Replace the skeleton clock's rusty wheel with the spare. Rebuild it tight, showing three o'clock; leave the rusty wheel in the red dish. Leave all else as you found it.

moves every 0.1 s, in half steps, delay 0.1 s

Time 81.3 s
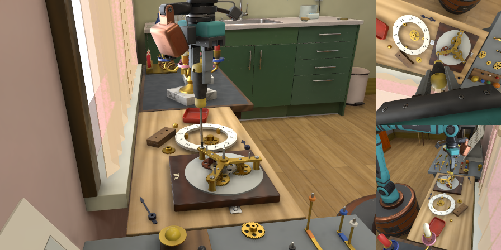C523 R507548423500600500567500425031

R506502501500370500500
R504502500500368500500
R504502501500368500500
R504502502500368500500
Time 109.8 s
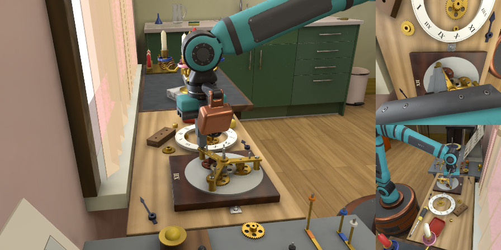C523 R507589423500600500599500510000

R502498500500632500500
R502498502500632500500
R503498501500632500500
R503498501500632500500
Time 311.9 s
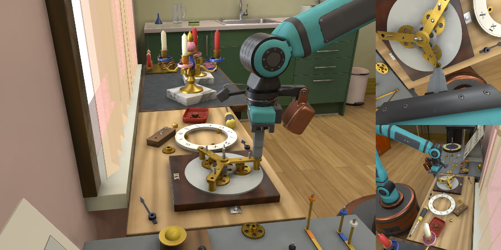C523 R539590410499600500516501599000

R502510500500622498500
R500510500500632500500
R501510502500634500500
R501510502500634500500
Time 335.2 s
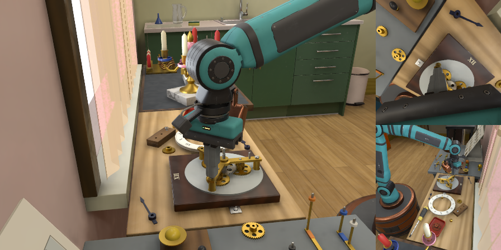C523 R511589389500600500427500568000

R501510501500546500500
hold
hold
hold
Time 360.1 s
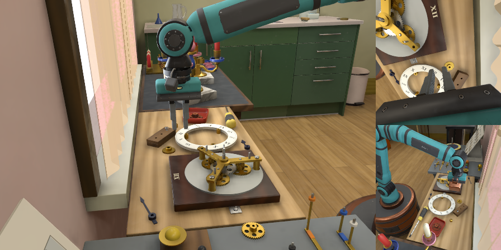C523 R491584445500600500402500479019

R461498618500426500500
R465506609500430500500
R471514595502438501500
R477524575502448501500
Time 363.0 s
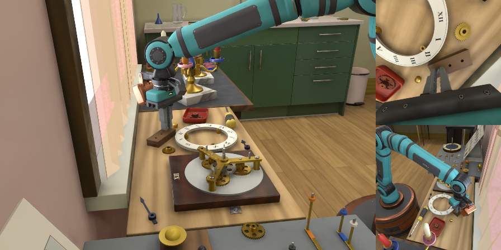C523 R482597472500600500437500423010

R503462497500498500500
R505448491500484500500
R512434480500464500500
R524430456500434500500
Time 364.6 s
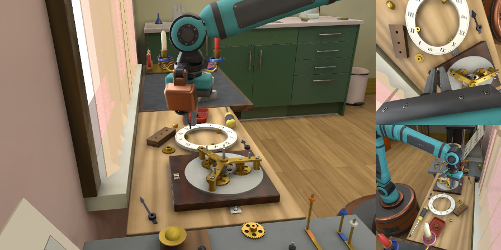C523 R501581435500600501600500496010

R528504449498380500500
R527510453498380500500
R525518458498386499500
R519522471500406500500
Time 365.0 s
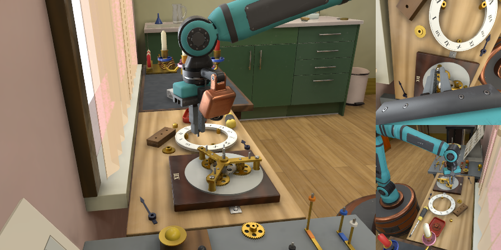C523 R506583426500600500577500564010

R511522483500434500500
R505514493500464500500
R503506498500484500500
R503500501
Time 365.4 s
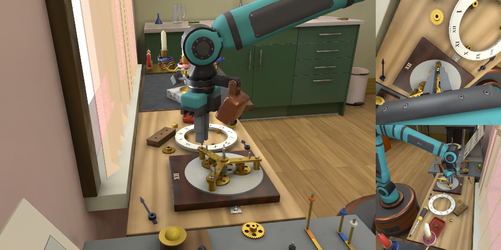C523 R507586424500600500554500584010

hold
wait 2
R503500501
R503504501
R503508501
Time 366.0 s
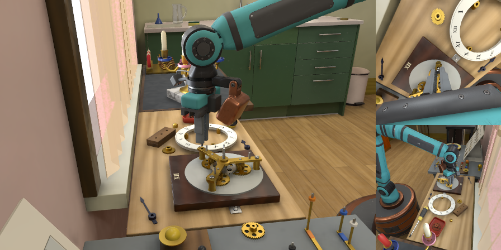C523 R507586424500600500553500585010

R501510502
R501510502
hold
hold
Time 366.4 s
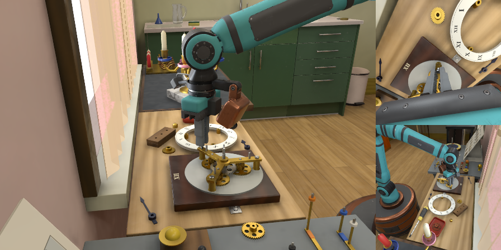C523 R507588424500600500553500585010

hold
R502504499
R502510499
hold
hold
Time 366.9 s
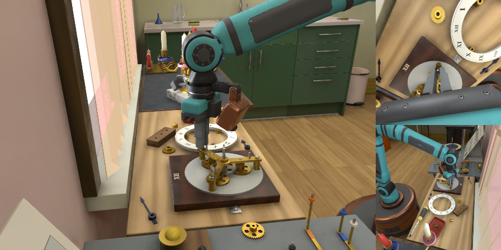C523 R507590424500600500553500585010

hold
R501498502500500500510
R501498502500500500506
hold
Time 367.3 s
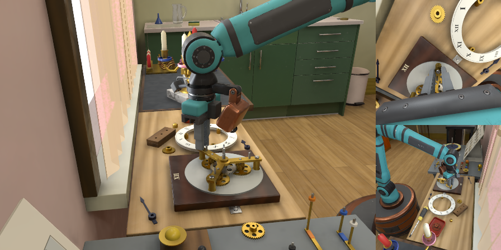C523 R507591424500600500553500585015

hold
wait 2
R503488501
R501482502
R501482502
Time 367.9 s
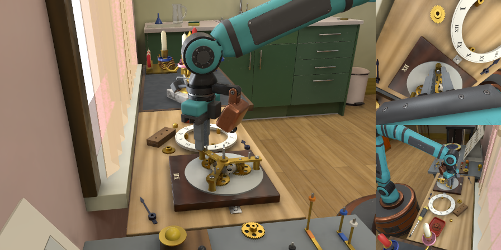C523 R507590424500600500553500585016

hold
hold
hold
R503496501500500500485
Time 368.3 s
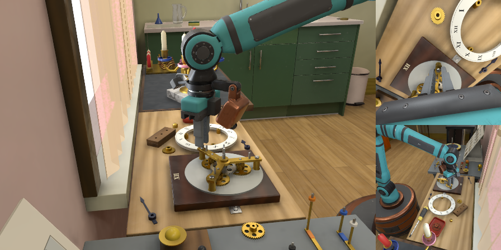C523 R507588424500600500553500585016

R503498501
R503506501
R503514501500508500500
R503512501500544500500
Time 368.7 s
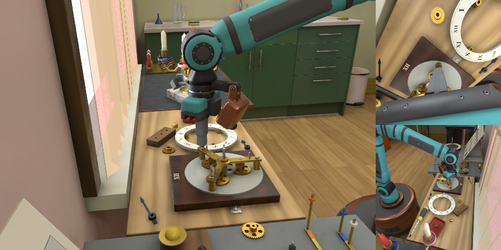C523 R507589424500600500554500584000

R503510501500584500500
R501510502500612500500
R501510501500622500500
R502510501500626500500
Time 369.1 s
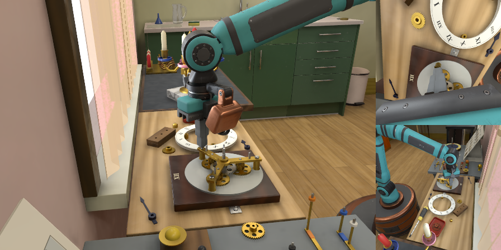C523 R507589424500600500587500548000

R502510501500626500500
R502510500500626502500
R502510502500624502500
R502510502500624500500
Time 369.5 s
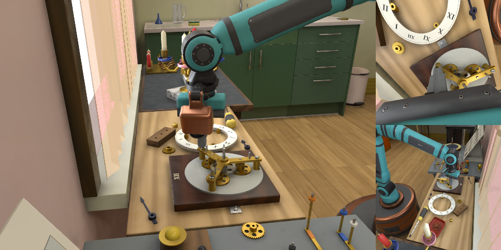C523 R507589424500600500593500464000

R503510501500624500500
R503510501500626500500
R501510501500626500500
R502510501500626500500
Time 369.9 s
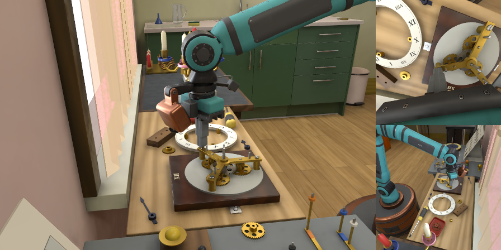C523 R507589424500600500551500414000

R502510501500624500500
R501510502502624500500
R502510502502624500500
R502510502500626500500
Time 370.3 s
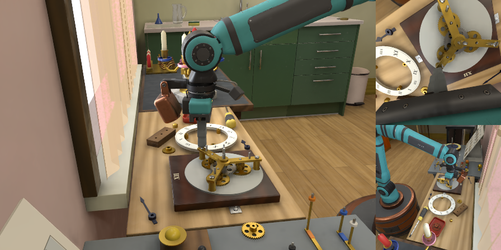C523 R507589424500600500476500403000

R503510501500626500500
R501510502500626500500
R501510501501624499500
R502510501501624498500
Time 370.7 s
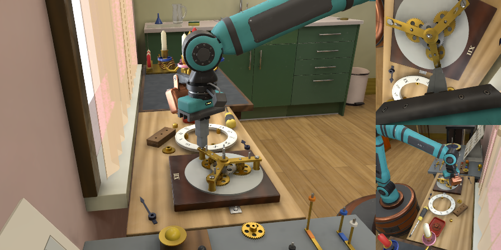C523 R507589424500600499410500456000

R502510501501624498500
R501510502500626500500
R502510502500626500500
R502510502502626500500
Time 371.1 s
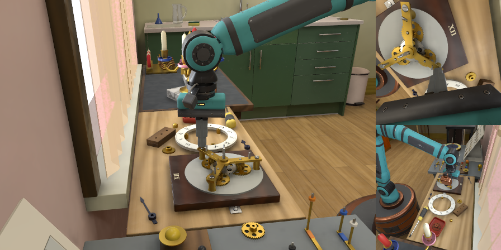C523 R507589424499600499405500531000

R503510501501624497500
R503510501502624499500
R501510502500618500500
R502510501500582500500
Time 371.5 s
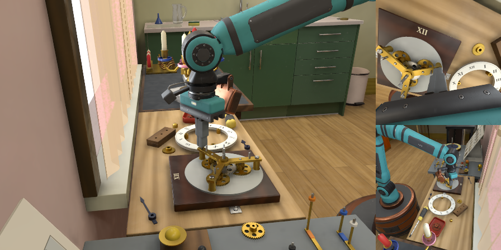C523 R507589424500600500452499588000

R502510501498542499500
hold
hold
hold
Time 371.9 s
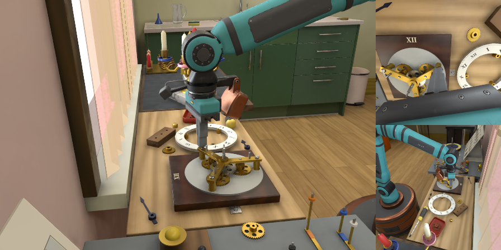C523 R507589424500600500469500595000

R502500501
R502490501500492500500
R502490501500454500500
R504490501500410500500
R504494502500380500500
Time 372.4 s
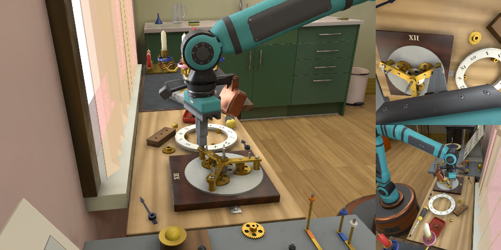C523 R507588424500600500447500585000

R502496501500370500500
R501496501500368503500
R503498500500368503500
R503498501501368502500
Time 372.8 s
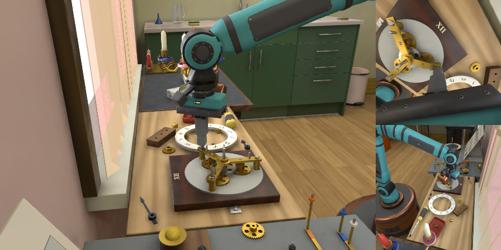C523 R507588424500600500402500520000

R502498502500368500500
R502498502500368500500
R502496500500368500500
R502496501500368500500
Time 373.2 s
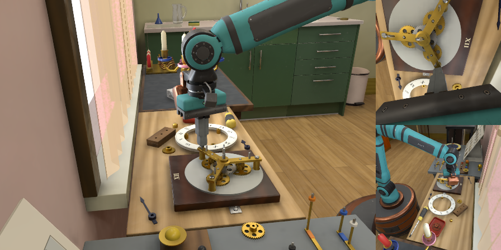C523 R507588424500600500413500450000

R502496501500368500500
R501498501499368501500
R503498501498368501500
R503498501498368501500
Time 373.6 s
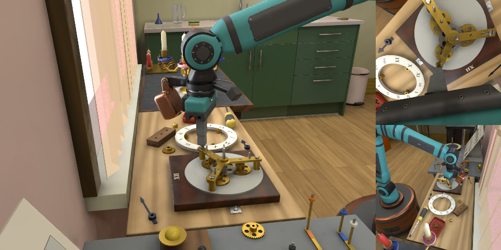C523 R507588424500600500488500401000

R502498502500368500500
R502498502500368500500
R502498501500368500500
R502498501500368500500
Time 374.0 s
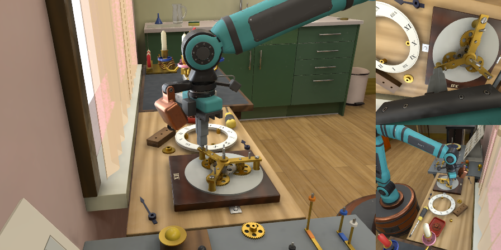C523 R507589424500600500565500424000

R502498501500368500500
R501496502500368500500
R503496501500368500500
R502496501498368500500
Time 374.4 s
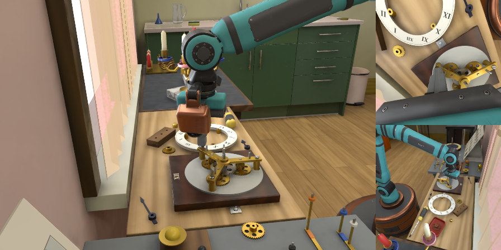C523 R507588424500600501600500495000

R502498500498368500500
R502498500500368500500
R502498501500368500500
R502498501501368498500
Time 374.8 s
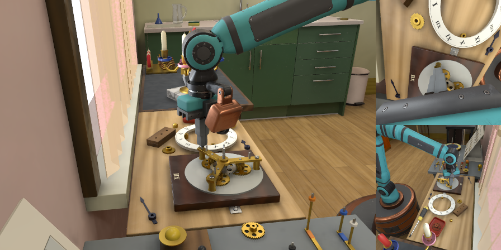C523 R507589424500600500571500570000

R501498501500376500500
R503506501500414500500
R503512501500466500500
R502512501500534500500
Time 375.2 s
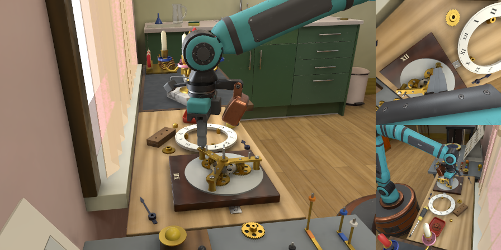C523 R507589424500600500523500597000

R502510502500588500500
R501510502500622500500
R501510502500632500500
R501510502500634500500
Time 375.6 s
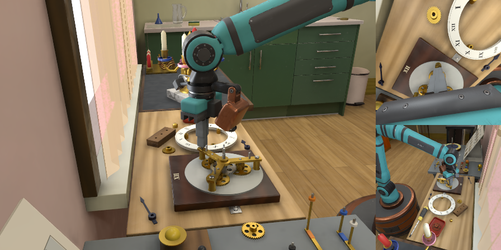C523 R507589424500600500574500567000

R501510501500634500500
R502510501500636500500
R501510503500636500500
R502510502500636500500
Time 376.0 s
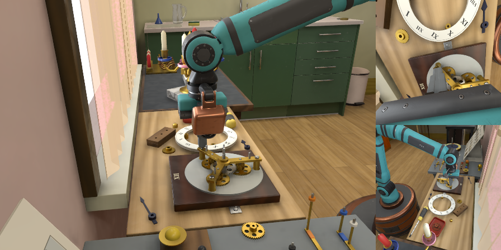C523 R507589424500600500600500501000

R502510502500634500500
R501510502500634500500
R501510502500634500500
R503510503500634500500
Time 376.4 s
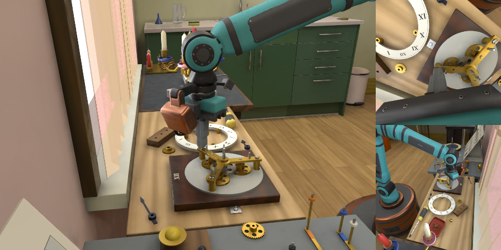C523 R507589424500600500561499421000

R503510502502634501500
R503510504502636501500
R501510502502636500500
R502510502500634500500
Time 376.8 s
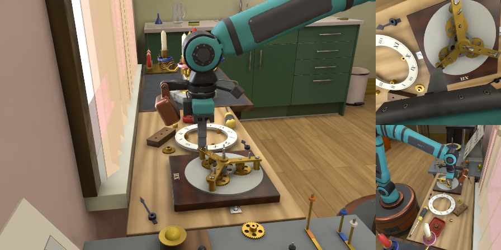C523 R507589424500600500483500401000

R502510502500634500500
R503510503500634500500
R504510502502636499500
R503510503501634499500
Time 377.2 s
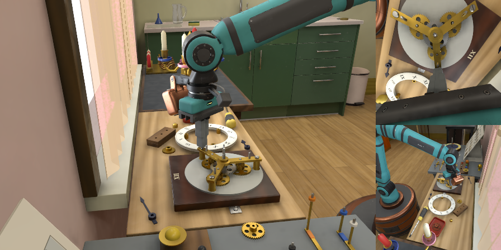C523 R507589424499600500416499445000

R503510502501634498500
R504510501501634498500
R504510501500636498500
R502510502500636498500
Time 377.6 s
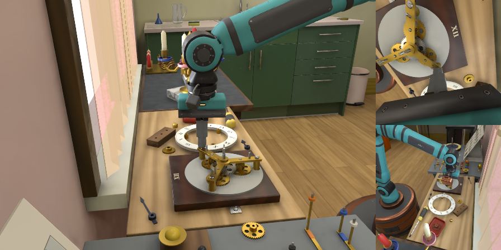C523 R507589424500600500403500524000

R502510501500634500500
R503510501500634500500
R503510500500626500500
R502510501498590499500
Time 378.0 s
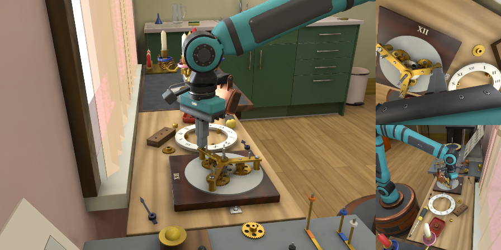C523 R507590424499600500443499582000

hold
hold
hold
hold
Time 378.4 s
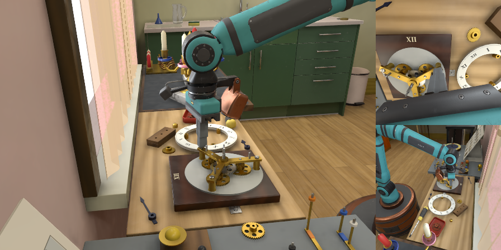C523 R507590424500600500468500595000

hold
R502500501
R502490501500494500500
R502490501500456500500
R502490501500412500500
R502494501500380500500
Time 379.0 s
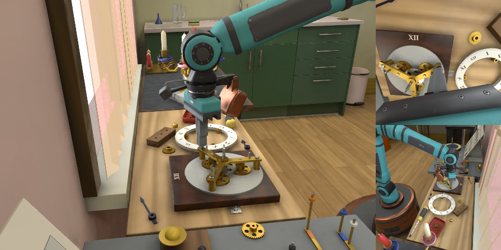C523 R507589424500600500447501585000

R502496501502370501500
R503498500500368503500
R503498500498368501500
R503498501500368500500
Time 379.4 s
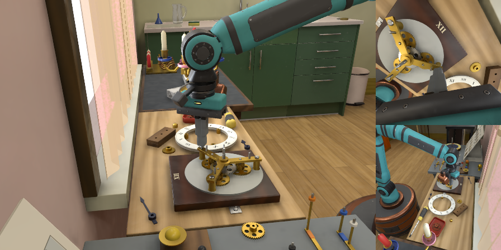C523 R507589424500600500402500520000

R502496502500368500500
R502496500500368502500
R502496500500368502500
R502498501500368500500
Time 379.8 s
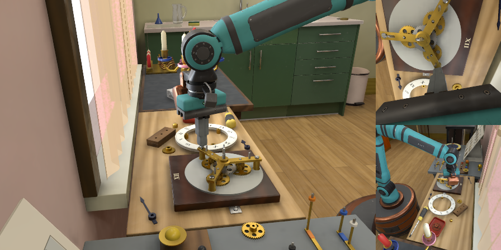C523 R507588424500600500413500450000

R502498501500368500500
R501498501500368500500
R504498502498368501500
R503498501498368501500
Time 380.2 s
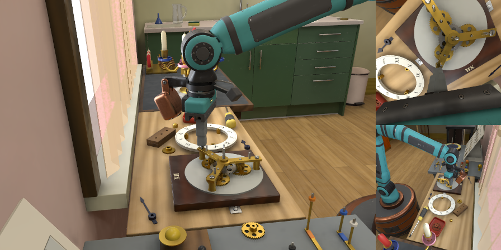C523 R507589424500600500488500401000

R502498502500368500500
R502496500500368500500
R502496501500368500500
R502496501500368500500
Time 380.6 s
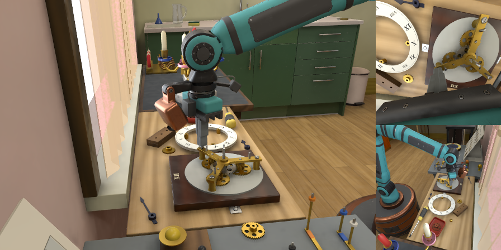C523 R507589424500600500565500424000

R502498501500368500500
R501498502500368500500
R503498501499368498500
R502498501498368500500
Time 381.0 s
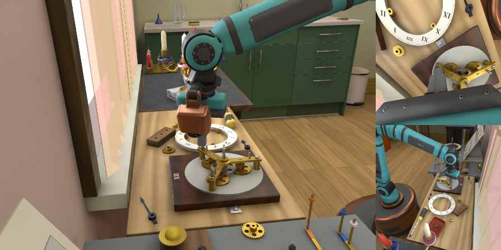C523 R507589424500600501599500485000

R502498502498368500500
R502498502500370500500
R502498501500370500500
R502498501500368500500
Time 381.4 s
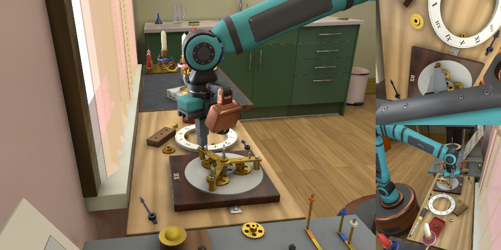C523 R507589424500600500572500570000

R503498500500374500500
R503506501500414500500
R502512499500464500500
R501512502500534500500
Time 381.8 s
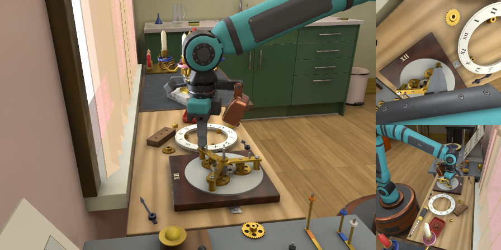C523 R507590424500600500522500598000

R500510502500588500500
R501510502500622500500
R501510502500632500500
R501510502500634500500
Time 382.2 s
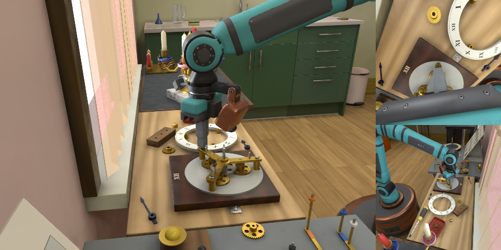C523 R507590424500600500574500567000

R501510501500636500500
R502510501500636500500
R501510503500636500500
R502510502500634500500
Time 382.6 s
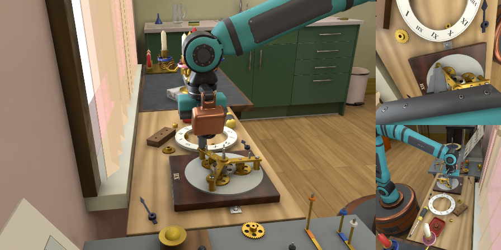C523 R507590424500600500600500491000

R502510502500634500500
R503510501500634500500
R502510504500634500500
R503510503500634500500
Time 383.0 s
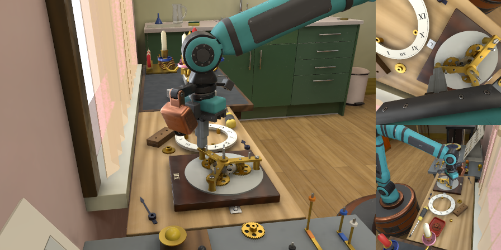C523 R507590424500600500561500421000

R503510502500636500500
R503510504502636501500
R503510503502636499500
R502510502502634498500
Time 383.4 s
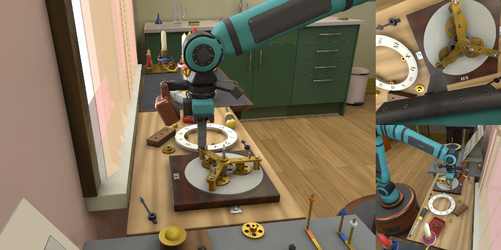C523 R507590424500600500483500401000

R502510502500634500500
R503510501500634500500
R504510502500634500500
R503510503501634499500
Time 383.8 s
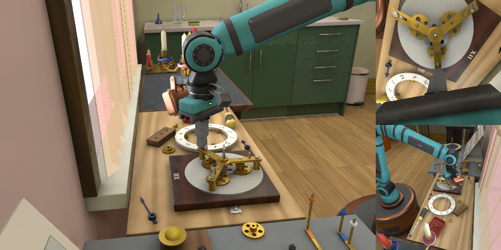C523 R507590424499600499416499445000

R503510502501634498500
R504510501501634498500
R502510500500636498500
R502510500500636498500
